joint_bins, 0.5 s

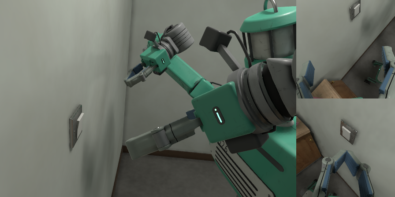R joints 122 57 109 136 -92 -77 -113, 392 -175 1294, 74 39 -54, 41 -91 -9, 0. L joints 157 57 69 116 131 59 7, 400 191 1353, 47 -60 -65, -80 -60 -2, 116. Torso joints 320. Camera 503 471 1528, -24 -89 -39, -97 22 10

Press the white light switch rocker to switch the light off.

126 71 88 130 54 92 201 0 128 128 128 128 128 128 128 255 128
